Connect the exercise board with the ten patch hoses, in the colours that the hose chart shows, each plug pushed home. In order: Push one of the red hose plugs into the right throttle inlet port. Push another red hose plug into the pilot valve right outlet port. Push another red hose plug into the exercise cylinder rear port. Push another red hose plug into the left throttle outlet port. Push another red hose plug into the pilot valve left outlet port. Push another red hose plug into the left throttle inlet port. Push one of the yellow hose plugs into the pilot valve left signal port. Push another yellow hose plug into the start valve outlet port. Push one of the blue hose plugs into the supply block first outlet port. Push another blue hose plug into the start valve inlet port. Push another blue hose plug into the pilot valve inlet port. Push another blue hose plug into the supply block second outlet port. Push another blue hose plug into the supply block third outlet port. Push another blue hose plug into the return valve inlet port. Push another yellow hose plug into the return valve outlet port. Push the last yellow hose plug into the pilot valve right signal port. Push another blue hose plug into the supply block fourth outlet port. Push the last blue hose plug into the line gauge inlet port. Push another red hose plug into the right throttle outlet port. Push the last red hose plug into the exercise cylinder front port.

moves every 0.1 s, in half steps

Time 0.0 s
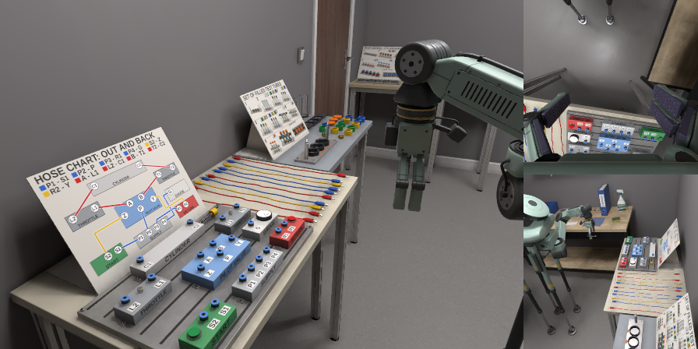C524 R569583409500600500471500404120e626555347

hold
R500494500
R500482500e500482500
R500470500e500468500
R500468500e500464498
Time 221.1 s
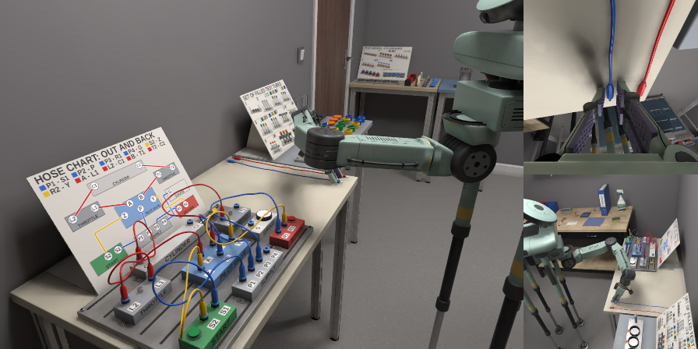C524 R564639556546588494546482587016e539580470

hold
hold
hold
hold
hold
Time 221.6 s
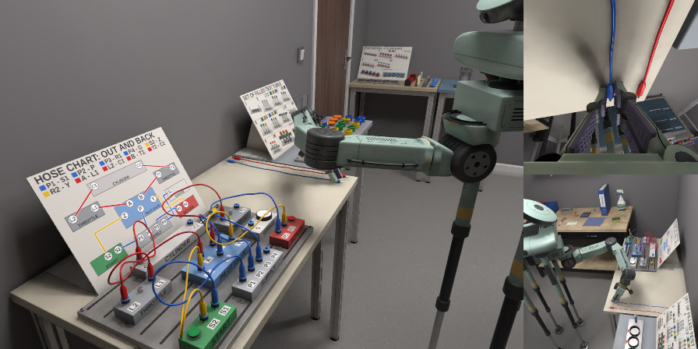C524 R564639556546588494546482587011e539581470

R498492498
R499470496
R494436489501498504500e505460485
R487406471505496513500e511438457
R479386453508494520500e520422433
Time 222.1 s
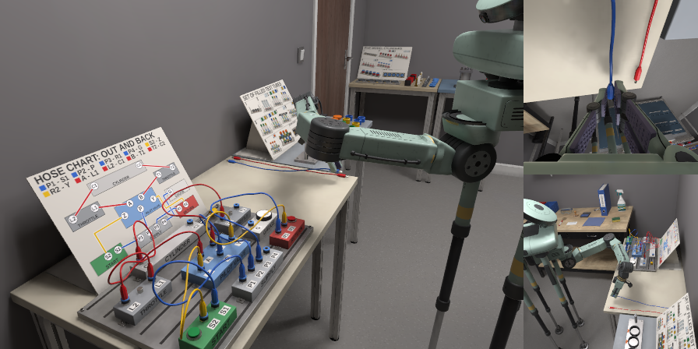C524 R562628553542591496546483587011e540573466

R475384440509492524500e529420416
R471388431511490529500e539422406
R469394422511488535500e549430398
R465402409511488539500e548462391
R459420398513486539500e549494385
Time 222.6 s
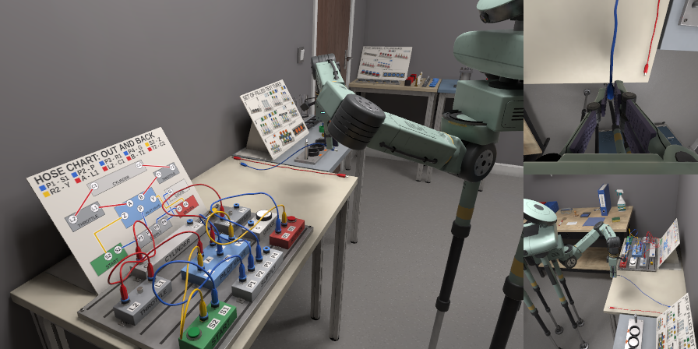C524 R554597532511599510541487590011e551556441

R453440387512486541500e562506376
R451456378512486543500e577510371
R450470372511486545500e589526369
R449486369509484547500e607530371
R446498371509484547500e618546381
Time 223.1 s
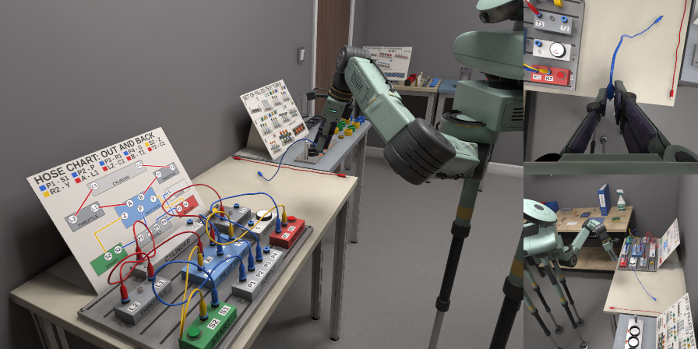C524 R541588499469593519533491594011e572561407

R446504371509484547500e620572391
R448510371507484546500e616596407
R447514369507484546500e621612424
R444518371505486546500
R444524373506486544500
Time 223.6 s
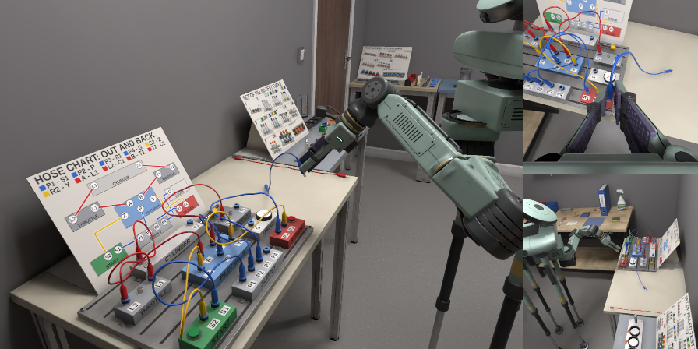C524 R527591466433571519523496597011e603586384

R447534377504486542500e617642485
R449546380503488537500e613642506
R452564391501488535500e605650527
R457586408502490531500e594656549
R460596433501492525500e572634559
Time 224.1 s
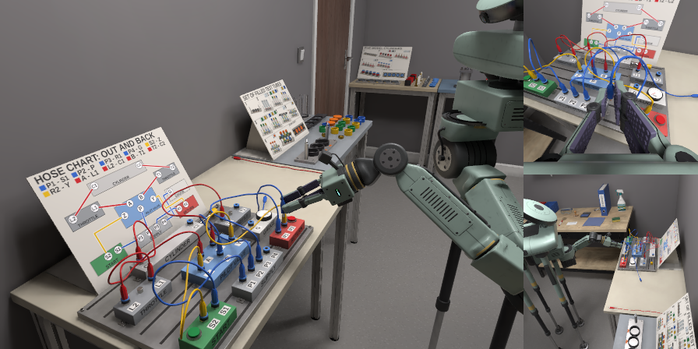C524 R516604440414549513515499599011e631623388

R458590453501496515500e541596551
R458568475
R459546492e486514507
R469522502e485492495
Re491490494
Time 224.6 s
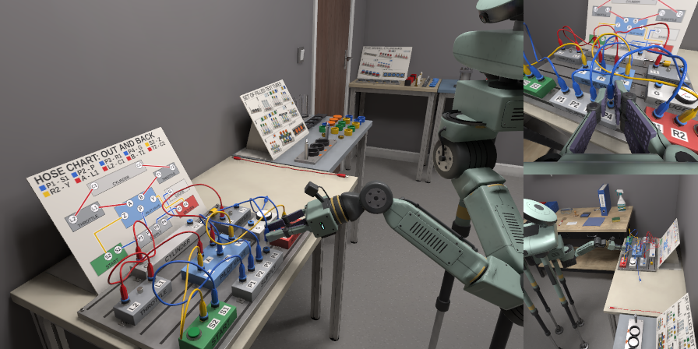C524 R506620434410543512513500599011e634636394

R496502501500500500500
hold
hold
R504508503e507494497
R504514503e513490495
R500516502e511486494
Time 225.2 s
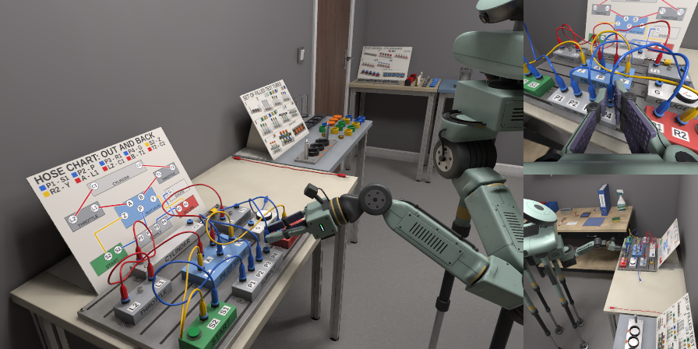C524 R506621434410543512513500599011e635634393

R496516501e505486493
R496518499500500498500e503490495
R498520500501500496500e500498498
R498524500499500494500
R496526501500500492500
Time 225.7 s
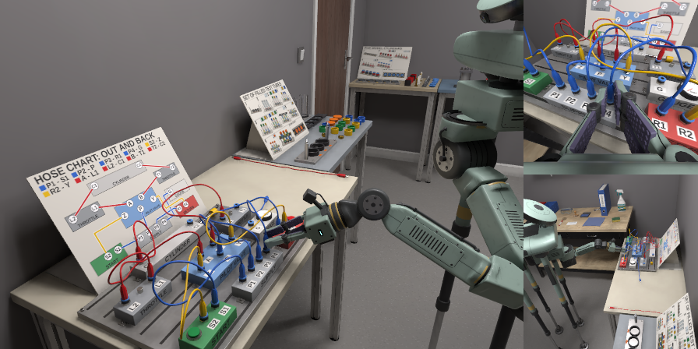C524 R505624434411543512513500599011e636633392

R496524501501500494500
R496524501501500496500
R496516501499500494500
R494514501499500485500
R498506500499500494500
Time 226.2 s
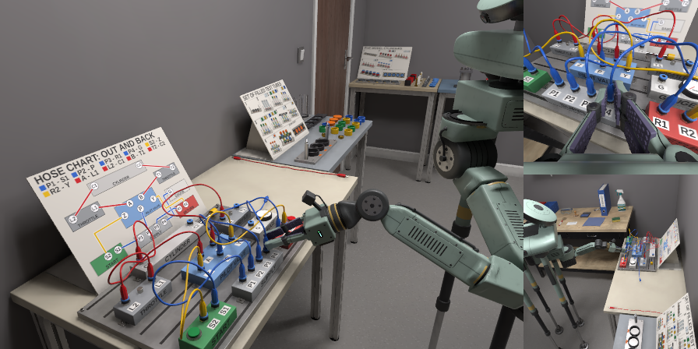C524 R505625434412546512513500599011e635632392

R502500500501500504500
R502500498501500506500
R502498500
hold
hold
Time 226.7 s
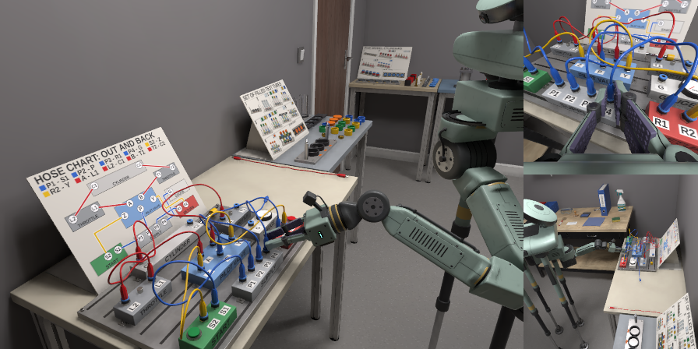C524 R506625434411543512513500599011e637633393

R500498500500500502513
hold
hold
hold
hold
hold
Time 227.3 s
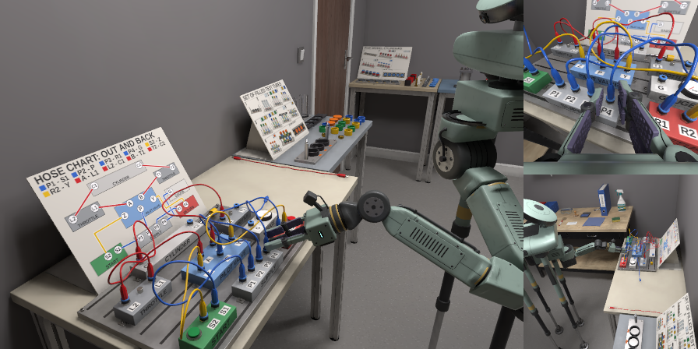C524 R506625434410543512513500599024e637634393

R510492500
R525478497
R542452494500498498500
R555420491499496494500e519444475
R560398496501488484500e496406458
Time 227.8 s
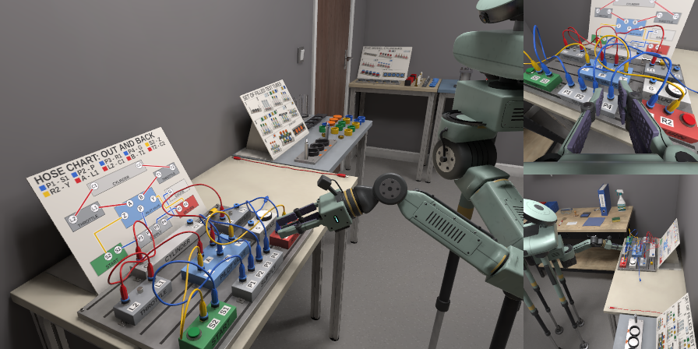C524 R513616433411544510511500599024e641627390

R561384500502478472500
R550390526504470462500
R531410567505464456500
R510442602509460455500e328290504
R493474617513458454500e316318543
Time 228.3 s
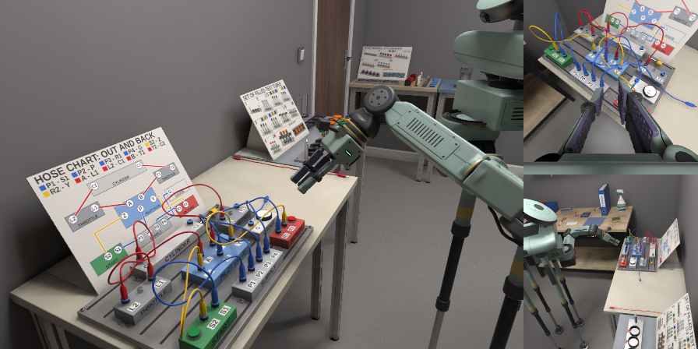C524 R524592447432573490481496598024e617583382

R479500614517460456500e329366570
R473514613519460457500e340406584
R471520604522460460500e367444584
R469524602526460460500e384474581
R468528598530462463500e404498571
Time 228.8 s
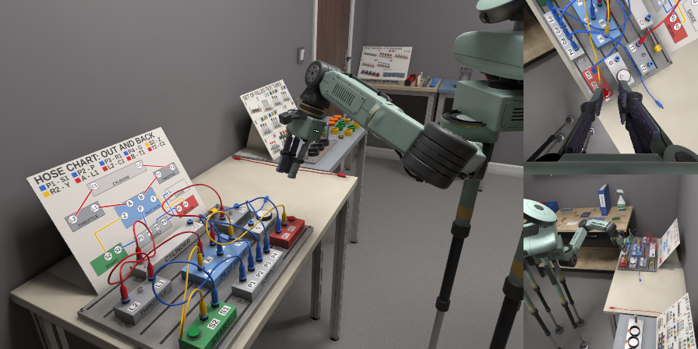C524 R517595472465593488448492585024e578560402

R468532598533462466500e416516565
R469536596536460471500e430532553
R469538594538460473500e442544544
R469546594541462478500e452554535
R468556598543460480500e460566527
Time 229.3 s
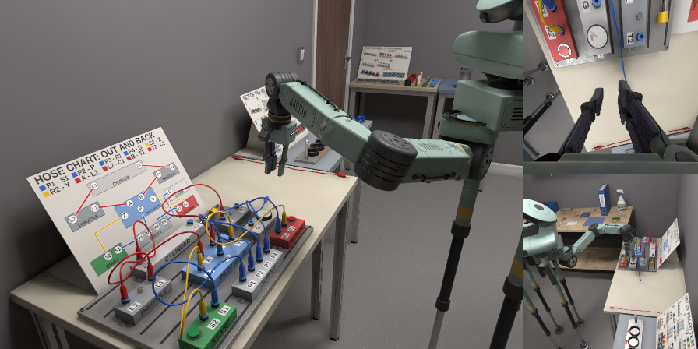C524 R508606500494599515417487554024e560568416

R469568596544460482500e470580516
R472580590545462487500e483590505
R477588577540468492500
R482586558529476496500
R489574536518486500500
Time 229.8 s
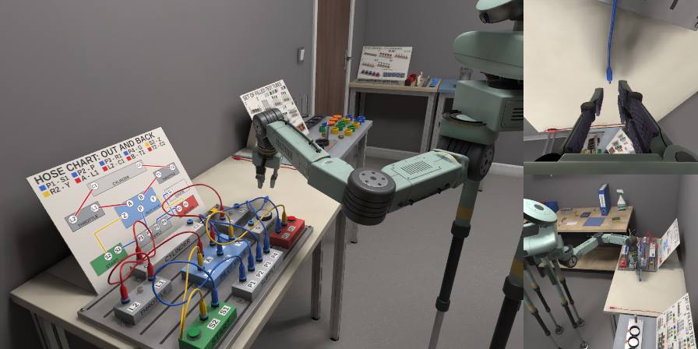C524 R503625519497590543404485525024e555589420

R495556515510494502500
R497536504e508518489
Re505506493
hold
hold
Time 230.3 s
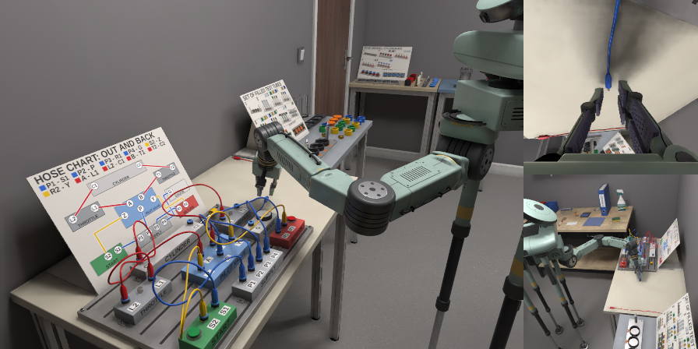C524 R502633521495588546404483522024e555595419

hold
R502514500
R502524500500498500500
R502526500
R500520500
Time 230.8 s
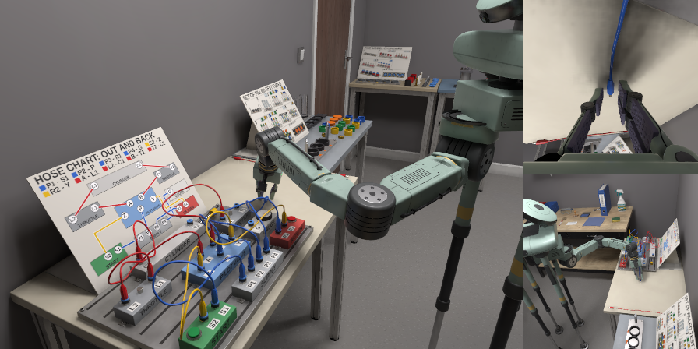C524 R502637521495588546404483521024e556597419

R500516500
R500514500
R500508500
hold
hold
R500504500500500500476
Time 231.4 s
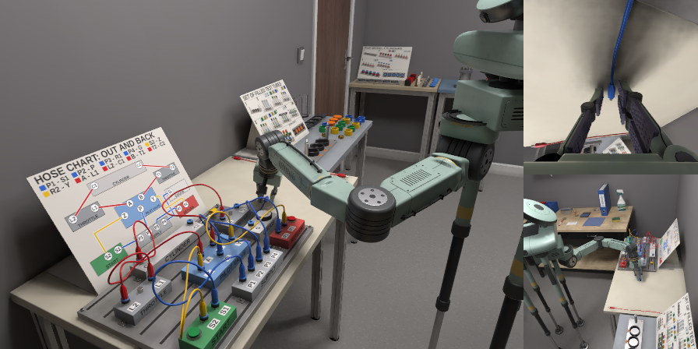C524 R502639521494588546404483521024e556599419

hold
hold
hold
hold
hold
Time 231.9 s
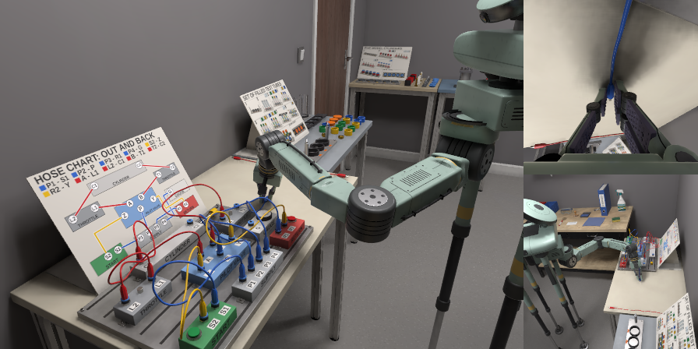C524 R502639521494588547404482521011e556599419

hold
hold
R502492500
R502474500e495480503
R499444496492500500500e491448506
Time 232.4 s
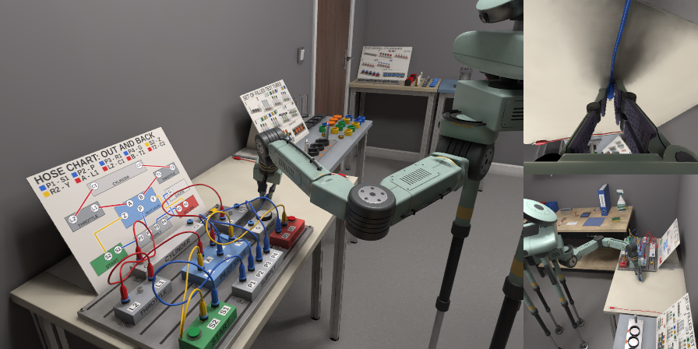C524 R502636521494589546404483521011e556598419

R498416491477500504500
R498404487460500506500
R497404485449502508500e473372564
R498414481443502509500e479376575
R496422477441500509500e488384579
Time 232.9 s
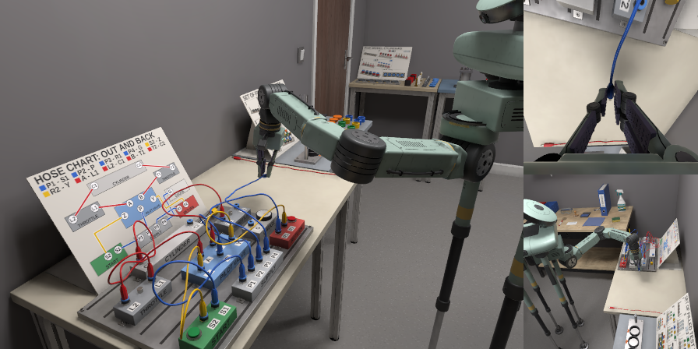C524 R502613517489599510405486528011e550571430

R495430473441500511500
R493440464441502511500
R493454454443502511500
R491468443442502513500e509444549
R491486433442500515500e508456540
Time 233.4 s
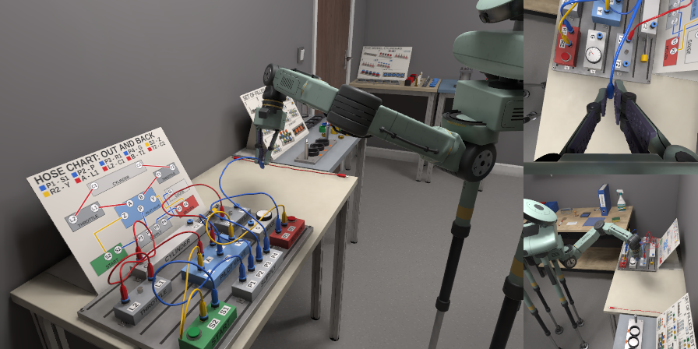C524 R500601506479589461406493535011e551551447

R490502429442500515500e506470530
R489518422442502515500e502484523
R487530422442502515500e498496520
R487546420444502515500e491510516
R487564420446500514500e484522517
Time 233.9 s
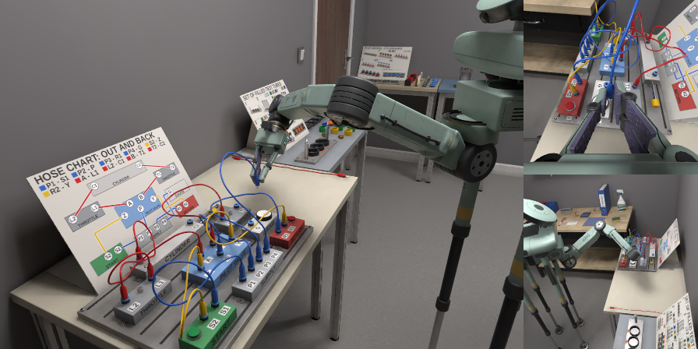C524 R497608485468555423407498538011e551547452

R487568424461500511500e487524505
R483560429478502506500e493522486
R485542442e500514471
R486526456500500500500e503508474
R491514474
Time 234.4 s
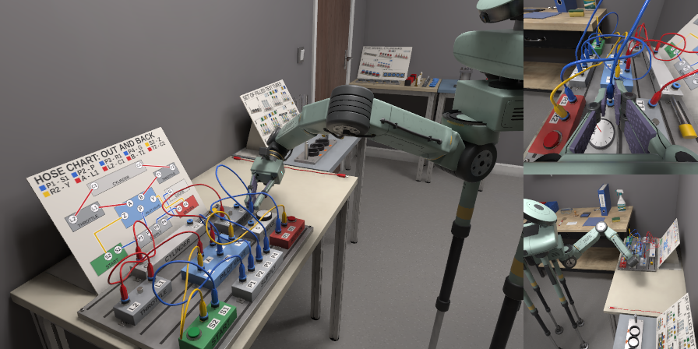C524 R493619471466543416407500538011e549552450

hold
hold
hold
hold
hold
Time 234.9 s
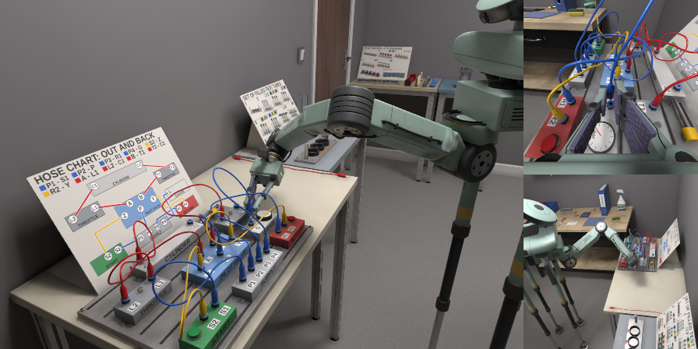C524 R493620470466543416407500538011e549552449

hold
hold
hold
R500508502
R499516504
R500518502
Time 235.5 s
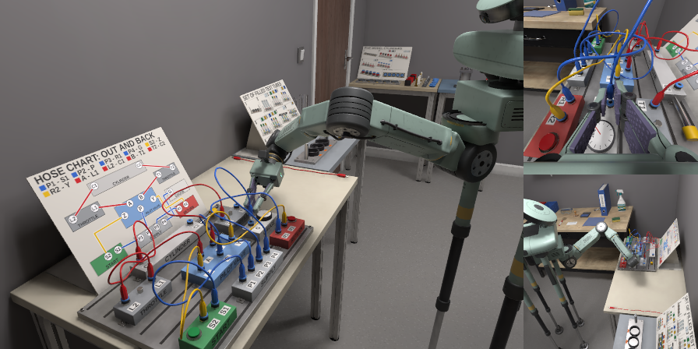C524 R493621470466543416407500538011e549553449

R499516496
R499518494502500498500
R501522496505500497500
R503524496
R503526496503500496500
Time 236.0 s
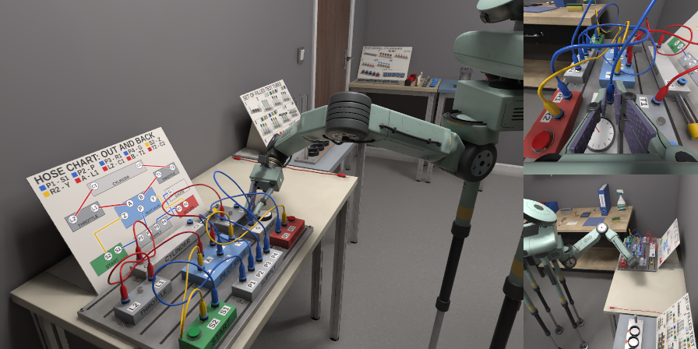C524 R492624470466544417407500538011e548556448

R503524496
R503524496501500496500
R501516494505500495500
R501514494512500492500
R501506496507500495500
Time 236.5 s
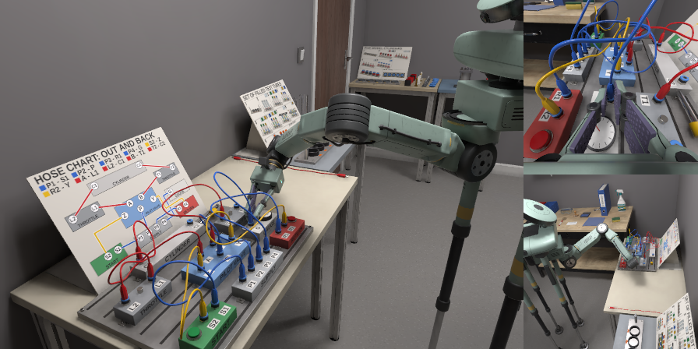C524 R493626470466545418408500538011e548556448

R500500500496498501500
R500498502
hold
hold
R500498500500500502513
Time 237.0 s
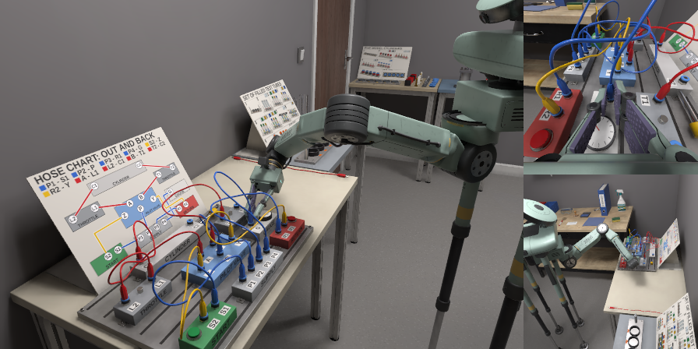C524 R493626470466544417407500538011e548556448

hold
hold
hold
hold
hold
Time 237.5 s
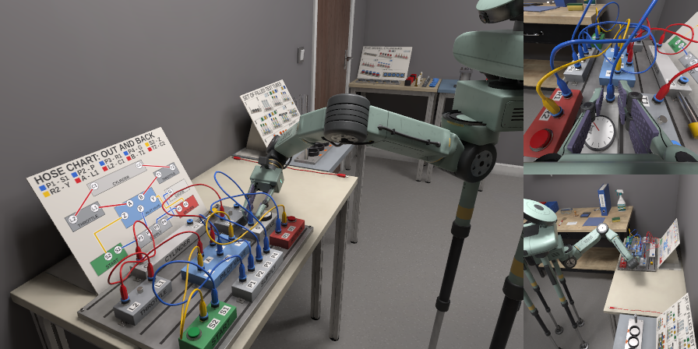C524 R493625470466543417407499538024e548556449

R505494507
R510482522e501486516
R519466547500502498500e503478527
R529452569502504498500e503474537
R544448588509512496500e508466530
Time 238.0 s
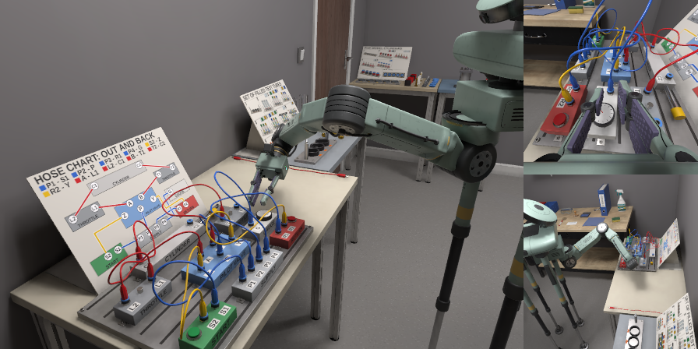C524 R496619479465544418408500539024e548553454

R557454595522526492500e519458508
R569468595529536485500e524460484
R575480586532540482500e524470470
R573488582533544478500e518488459
R571494575533544476500e502524447
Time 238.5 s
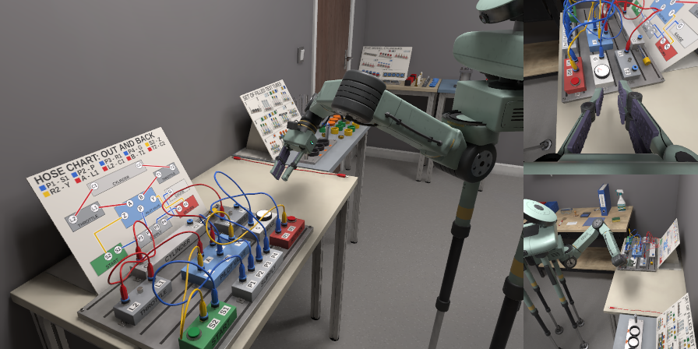C524 R514611502450566445424498565024e553544450

R566496568531542476500e494540448
R564498566530542471500
R561500561526544471500
R559500561525544468500
R558502558523544466500
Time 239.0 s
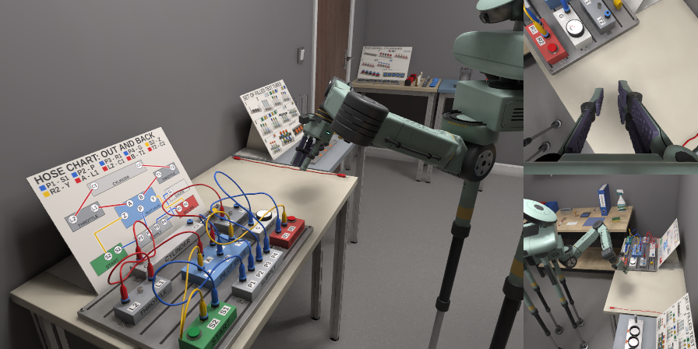C524 R530610519455587482453494588024e552554439

R555502560522544464500
R555502560518544463500e484542497
R555502560516544462500e486530507
R553504562512544462500e481532523
R553508564510544461500
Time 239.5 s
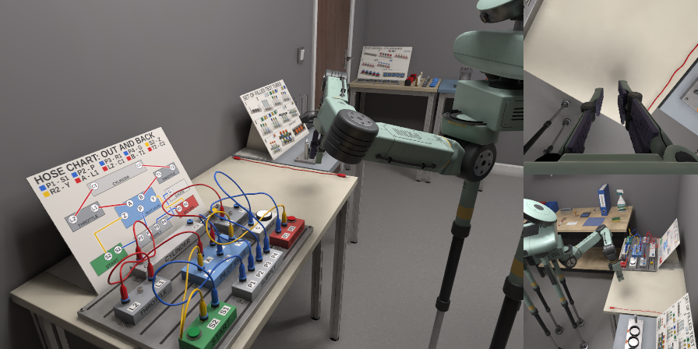C524 R546611536488599509491489599024e548563440

R554510566508544461500
R556512568504544460500
R556516568500542461500
R559524573498542461500e475546593
R560538575495542462500e482548602
